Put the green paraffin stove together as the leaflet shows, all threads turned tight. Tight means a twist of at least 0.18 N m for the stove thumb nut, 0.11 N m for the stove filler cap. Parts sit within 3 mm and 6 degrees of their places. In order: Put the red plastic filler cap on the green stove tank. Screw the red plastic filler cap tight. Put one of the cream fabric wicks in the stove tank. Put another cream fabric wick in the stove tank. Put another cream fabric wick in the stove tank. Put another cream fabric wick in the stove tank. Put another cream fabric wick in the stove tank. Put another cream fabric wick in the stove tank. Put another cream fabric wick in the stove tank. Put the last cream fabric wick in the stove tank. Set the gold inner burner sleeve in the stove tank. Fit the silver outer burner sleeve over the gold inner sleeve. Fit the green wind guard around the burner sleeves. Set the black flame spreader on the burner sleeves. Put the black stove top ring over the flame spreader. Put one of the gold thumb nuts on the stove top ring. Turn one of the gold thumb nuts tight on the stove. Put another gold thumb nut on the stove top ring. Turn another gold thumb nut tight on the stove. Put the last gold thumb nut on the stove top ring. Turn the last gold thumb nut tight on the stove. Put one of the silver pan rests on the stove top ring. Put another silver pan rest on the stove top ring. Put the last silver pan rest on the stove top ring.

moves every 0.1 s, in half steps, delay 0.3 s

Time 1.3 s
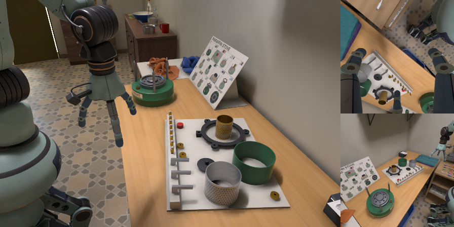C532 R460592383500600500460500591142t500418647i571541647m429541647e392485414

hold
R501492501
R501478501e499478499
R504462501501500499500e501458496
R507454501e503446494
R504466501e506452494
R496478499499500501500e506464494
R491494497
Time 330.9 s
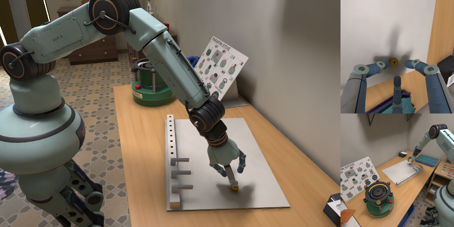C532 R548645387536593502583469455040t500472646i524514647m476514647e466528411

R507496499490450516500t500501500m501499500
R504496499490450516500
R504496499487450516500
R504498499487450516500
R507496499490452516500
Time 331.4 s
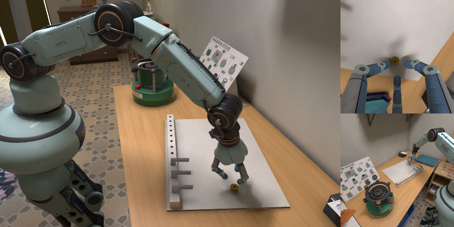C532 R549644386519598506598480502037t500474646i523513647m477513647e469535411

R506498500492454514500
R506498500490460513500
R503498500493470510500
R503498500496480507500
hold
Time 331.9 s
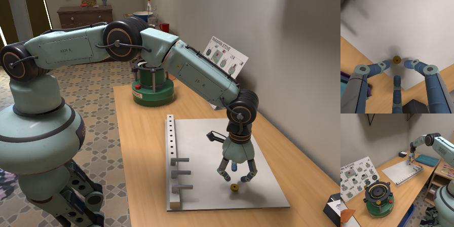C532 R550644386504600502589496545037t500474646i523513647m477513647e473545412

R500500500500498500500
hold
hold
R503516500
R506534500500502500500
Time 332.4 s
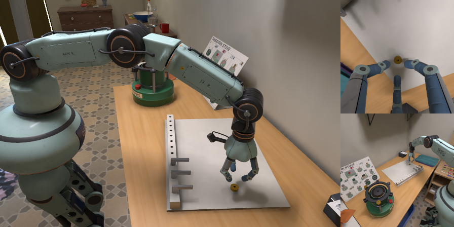C532 R550643386500600500584499554037t500474646i523513647m477513647e473548412

R506550500
R503554500
R501546499499500499500
R500534500
R501516501
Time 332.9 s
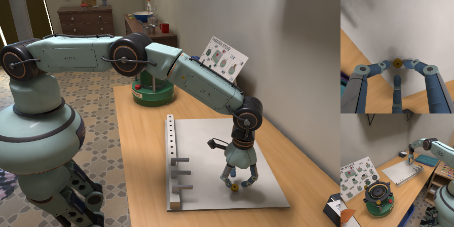C532 R551653386500600500585500553037t500474646i523513647m477513647e475556412

R500506500
hold
hold
Rt500504500i496497500m505497500
hold
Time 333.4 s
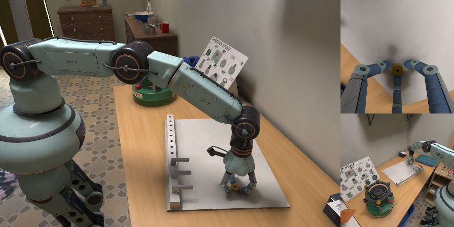C532 R551657386501600500585499553037t500474646i523513647m477513647e475559412

Rt500505500i496497500m505497500
Rt500505500i496498500m504498500
Rt500504499i494497498m506497498
Rt500511495i484491492m516491491
Rt500512494i482490490m518490489
Rt500510495i485492492m515492492
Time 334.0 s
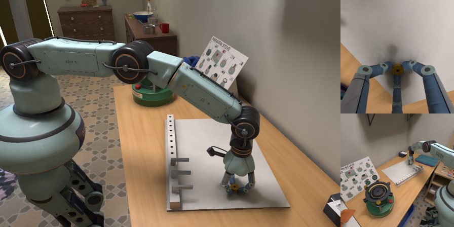C532 R551657386501600500585499553025t500480646i519510647m482510647e475559412

Rt500512494i482491490m517490490
Rt500514493i480490489m519489489
Ri479490488
Rt500514493i479489488m520489488
R500496500
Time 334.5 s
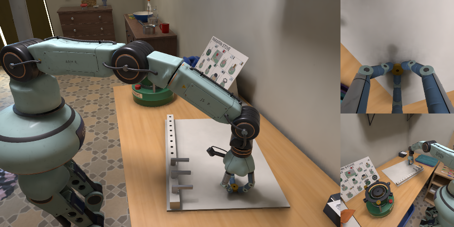C532 R551657386501600500585499553021t500482645i517509646m485509646e475559412

R500478500
R499454504500498500500
R490434518500488500500
R479426538500476500500
R465438564500462500500
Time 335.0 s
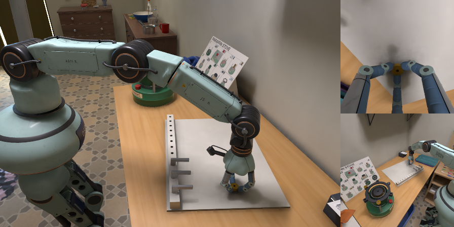C532 R551654386501600500585499553020t500482645i516509646m484509645e475555412

R455456582500450503500
R450466591500444503500
R448470592500442500500
R447472594500440500500
R450472591500442503500
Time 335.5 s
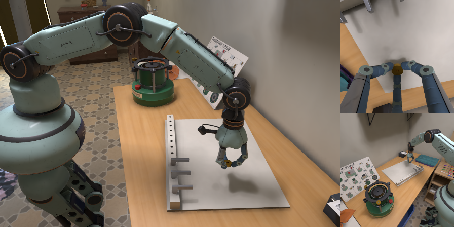C532 R544640399501600500567499574020t500482645i516509646m485509645e471533420

R451472592500442503500m519489489
R451472592500444503500
R450472594501444501500
R450472591501444501500
R450472591500442500500
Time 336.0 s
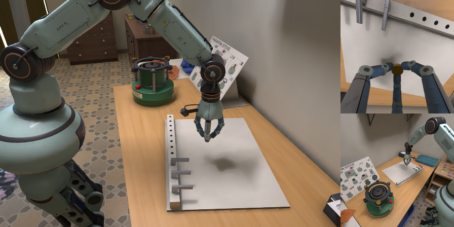C532 R531632424501600500518500598020t500482645i516509646m484509645e463514433

R451472592500444500500
R451472592500444503500
R453472591500444503500
R451472589500442500500
R448472592500442500500
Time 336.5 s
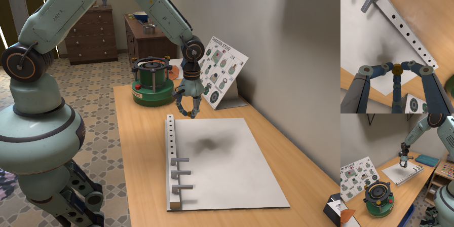C532 R516623453501600500459501591020t500482645i516509646m484509646e451500449

R448470595501442501500
R450470594501442501500
R451472592501444501500
R450472591500444503500
R450472591500442500500
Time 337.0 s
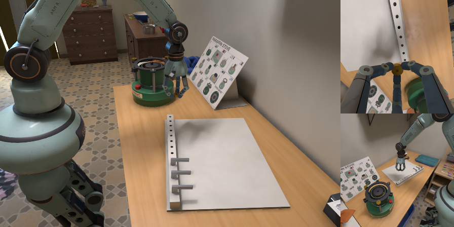C532 R504616476501600500421501561020t500482645i516509646m484509646e442494457

R451472589500444500500
R450470594501442501500
R451472592501442501500
R454474587501446501500
R457476578501452501500
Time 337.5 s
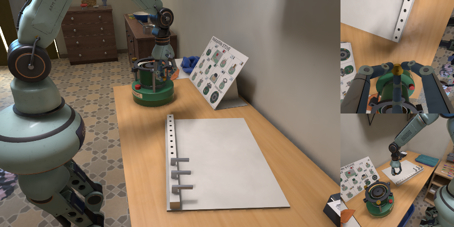C532 R489607503501600499400501505020t500482645i516509646m484509646e431490468

R467480562500462500500
R476488541500474500500
R489494523501486501500
hold
hold
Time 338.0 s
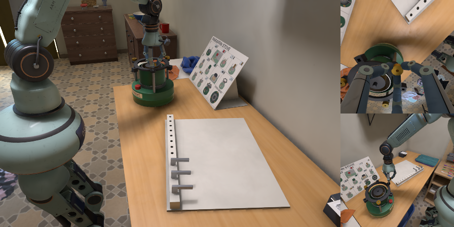C532 R479601524501600499408501462020t500482645i516509646m484509646e426490474

hold
R503512500
R504524501
R503528500
R503524500
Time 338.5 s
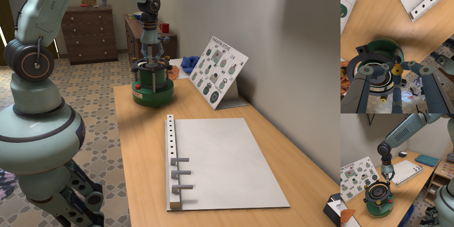C532 R478601526500600500409500458020t500482645i516509646m484509646e427490475

R500522500
R500518500
R500510500
hold
hold
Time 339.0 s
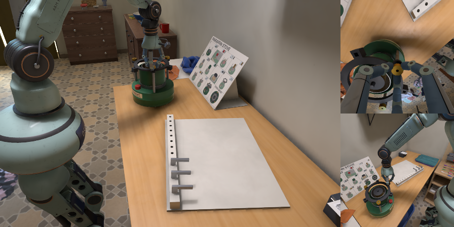C532 R479608526500600500409500458020t500482645i516509646m484508646e429492477

R499502499
R499500499500506500500i481489488m518490490
R499500499500544500500
R499500499500586500500
R499500499500604500500t500514493i481491489
R499500499501606501500
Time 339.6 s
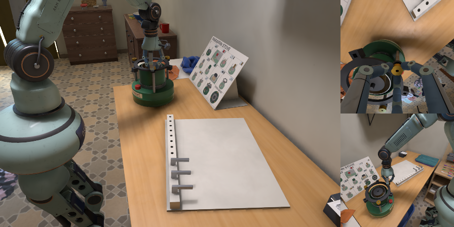C532 R479608526500600500407501464020t500482645i516508645m484509646e429492477

R499500499501606501500
R499500499500608500500
R499500499500608500500
R499500499501608501500
R499500499501606501500
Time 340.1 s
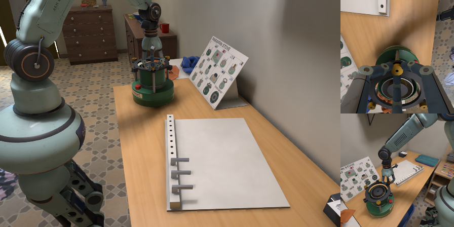C532 R479608526501600500418500557020t500482645i516508645m484508646e429492477

R499500499500606503500
R500500500499606501500
R499500499500610500500i483490490m518490490
R499500499500608500500
R499500499501608501500
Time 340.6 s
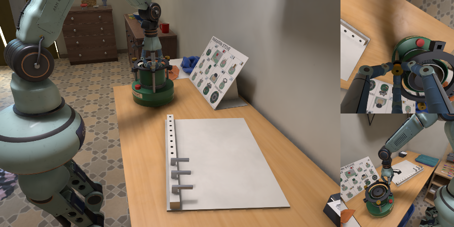C532 R479608526500600500506500600020t500482645i516509645m484509646e429492477

R500500500501608501500
R500500500500606500500
R499500499500606500500
R499500499500606500500
R500498500501608501500
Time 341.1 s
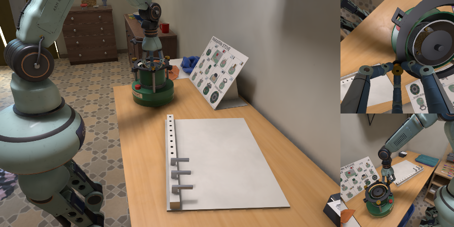C532 R479608526500600500588500547020t500482645i517508645m484509646e429492477

R500498500501608501500t500513494i481491489m516488491
R500500500500608500500
R500500500500610500500
R500498500500608500500
R499498499500610500500
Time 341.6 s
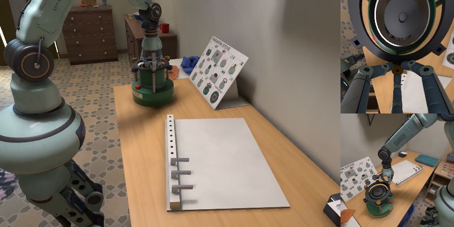C532 R479608526500600500587500450020t500482645i517508646m485509646e429493477

R499500499500608500500
R500500500501608499500
R500498500500608500500
R499498499500600500500
R499498499500562500500t500514493i482491490m516490490
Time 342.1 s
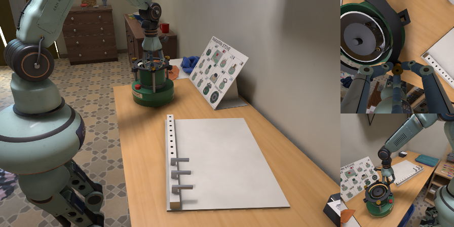C532 R479608526500600500503500400020t500482645i517508645m484508646e429492477

R499498499500522500500
hold
hold
Rt500511495i486493493m513493493
Rt500504498i495498498m504497498
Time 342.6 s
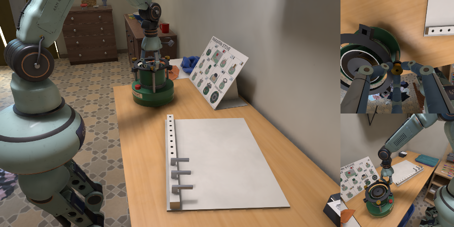C532 R479608526500600500447500415020t500481646i516508645m484508646e429492477

R500498500t500499500i501501500m499500500
Rt500497500i503502500m497501500
Rt500495500i504502500m496502500
hold
Ri502502500m496503500
Ri502502500
R500500500500492500500t500499500m498502500
R500500500500454500500t500499501i501502501
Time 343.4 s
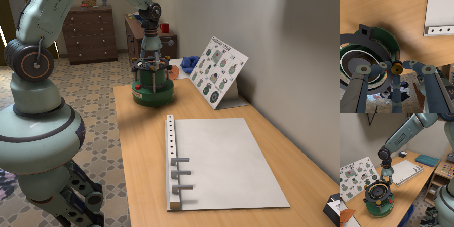C532 R479608526500600500447500415031t500476646i521510646m480510646e429492477

R500500500500412500500t500499501i501501501
R500500500500394500500m500501501
R500500500500390500500t500499500m500501500
R500500500500390500500
R500500500500390500500
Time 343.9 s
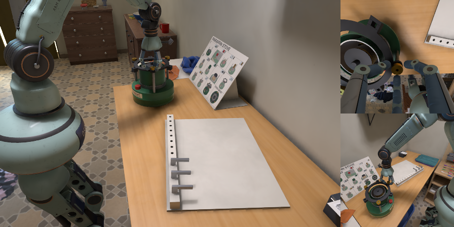C532 R479608526500600500489500401036t500474647i523513647m478512646e429492477

R500500500500390500500
R500500500500390500500
R500500500500388500500
R500500500500390500500
R500500500500390500500
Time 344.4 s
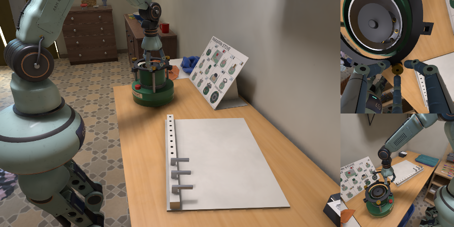C532 R479608526500600500580500440037t500473647i523513647m478513646e429492477

R500500500500390500500
R500500500500390500500
R500500500499390499500
R500500500499390499500
R500500500500390500500
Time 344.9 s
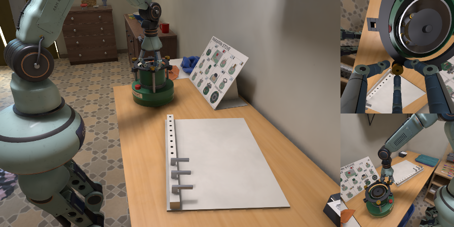C532 R478608526500600500592500540037t500473647i523513647m478513646e429492477

R500500500500388500500
R500500500500388500500
R500500500500388500500
R500500500500390500500
R500500500499390499500
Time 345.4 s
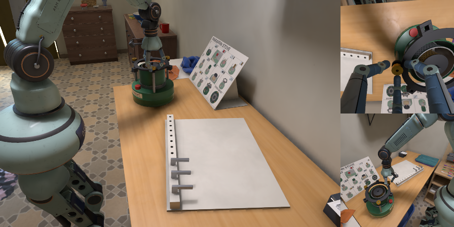C532 R479608526500600500512500599037t500473647i523513647m478513646e429492477

R500500500499390499500
R500500500500390500500
R500500500500390500500
R500500500499390499500
R500500500499390499500
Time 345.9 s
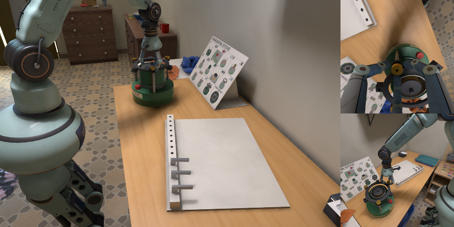C532 R479608526500600500420500560037t500473647i523513647m478513646e429492477

R500500500500390500500
R500500500500398500500
R500500500500436500500
R500500500500476500500
hold
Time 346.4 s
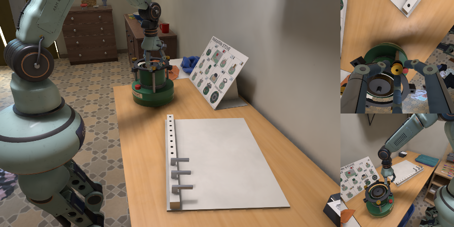C532 R479608526500600500404500472037t500473647i523513647m478513646e429492477

hold
Rt500505500i495498500m504498500
hold
Rt500505500i495497500m504498500
Rt500505500i496497500m504498500
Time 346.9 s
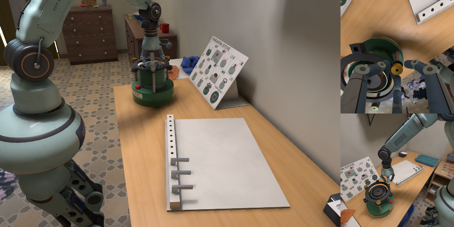C532 R479608526500600500416500445035t500474647i522513647m478513646e429492477

Rt500502499i496498498m503498499
Rt500508497i490494495m509494496
Rt500512494i484491491m515491492
Rt500514494i483490491m516491491
Rt500510495i487492493m512493493
Rt500510496i488492494m512494494
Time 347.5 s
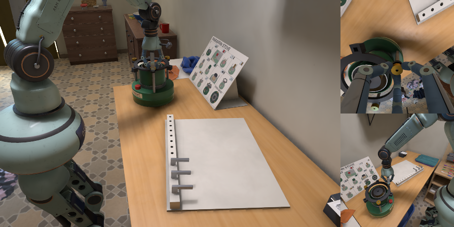C532 R479608526500600500416500446021t500481646i515509646m484509645e429492477

R500500500500508500500
R500500500500544500500
R500500500500582500500
R500500500500600500500
R500500500500602500500t500511495i485492492m512491493
R499500499501604501500t500513494i483491491m514489492
R499500499501604501500t500514493i481490489m516488490
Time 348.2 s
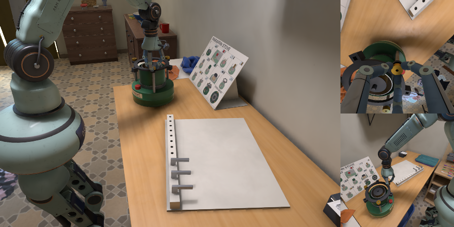C532 R479608526500600500401500484021t500481646i516508646m485510645e429492477

R500500500500604500500i481491489
R500500500500604500500
R500500500500602500500
R500500500500602500500
R500500500501604501500
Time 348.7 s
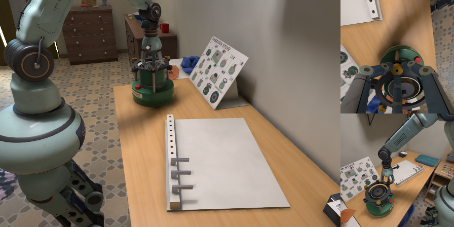C532 R479608526500600500431500573020t500481646i516509646m484509645e429492477

R499500499501604501500
R499500499500604500500
R500500500500604500500
R499500499500604500500
R499500499500602500500
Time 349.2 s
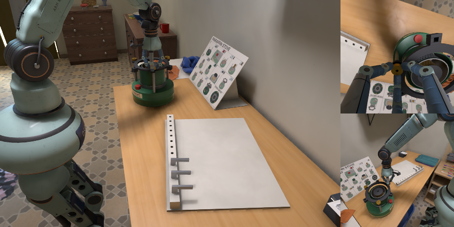C532 R479608526500600500522500598020t500482646i515509646m484509645e429492477

R499500499501604501500
R499500499501604501500i483489490m517489490
R499500499500604500500
R499500499500604500500
R499500499500602500500
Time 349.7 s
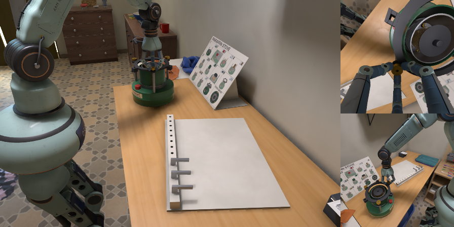C532 R479608526500600500593500537020t500482645i515509646m484509645e429492477

R499500499500602500500
R497500500500604500500
R499500501500604500500i481491489
R500500500500604500500
R500500500500604500500
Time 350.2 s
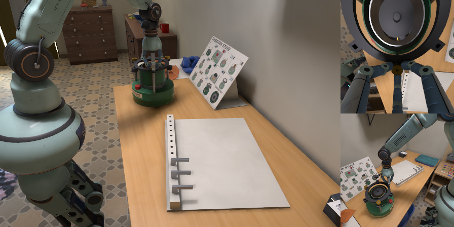C532 R479608526500600500583500444020t500482646i516508646m485510645e429492477

R499500499500604500500
R499500499501604499500
R500500500501602499500
R500500500501596501500
R500500500501562501500
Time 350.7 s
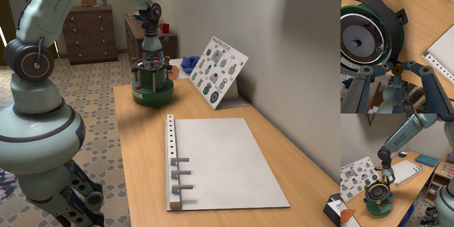C532 R479608526500600500500500400020t500482646i516509646m485510645e429492477

R500500500500520500500
Rt500509496i487494494m510491494
hold
Rt500507497i490495496m508493496
Rt500503499i497498499m503498499
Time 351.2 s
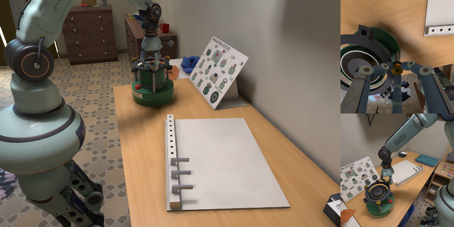C532 R479608526500600500446500416020t500481646i516509646m485509645e429492477

R500498500t500499500i501500500m500501500
Rt500497500i503501500m498502500
Rt500496500i504502500m496503500
Ri503502499
Ri503502500
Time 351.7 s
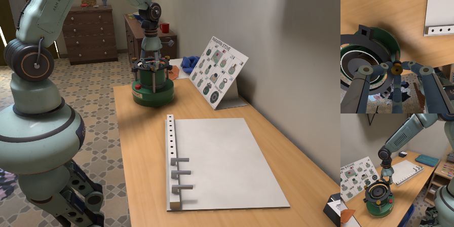C532 R479608526500600500447500415025t500479646i518509646m483510646e429492477

Rt500498500i502502500m498501500
R500500500500494500500t500498500i502502500m498501500
R500500500500454500500i502502500
R500500500500412500500
R500500500499394499500m499500501
